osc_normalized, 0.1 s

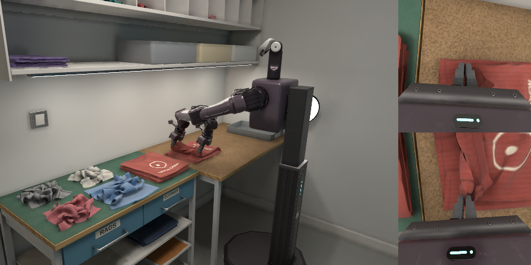R 482 66 865, 37 0 -93, 0 -100 0, 4. L 704 73 866, 50 -10 -86, -4 -100 9, 3. Base. Camera -537 1570 1517, 54 -79 -28, -82 -57 3

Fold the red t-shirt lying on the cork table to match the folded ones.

[-0.002, 0.006, -0.024, 0.000, 0.000, 0.000, 0.94, 0.000, 0.028, -0.025, -0.026, 0.000, -0.030, 0.97, 0.000, 0.000, 0.000]
